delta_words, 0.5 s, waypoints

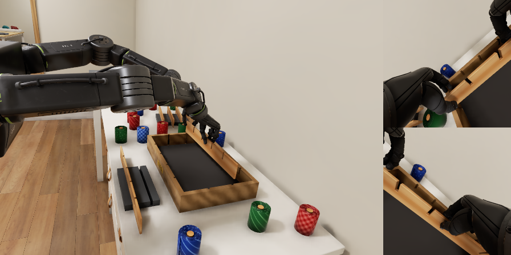R 91 374 833, 0 100 0, 93 0 36, 0, tips 12 33 104, 20 45 106, 5 45 105, -9 36 47, -18 35 42. L 27 369 990, -1 100 0, -93 -1 -38, 26, tips 13 -19 105, 20 -57 106, 5 -58 105, -8 -34 56, -18 -33 49. Base. Camera 488, 3 36 93, 100 -9 0

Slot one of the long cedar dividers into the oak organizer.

R left 1 up 1 tipaway 0t507540473i494477487m498481487r500500500l500500500 L down 5 near 1 tipaway 0 close 18t500492500i500511500m500510500r500500500l500500500 B500500500
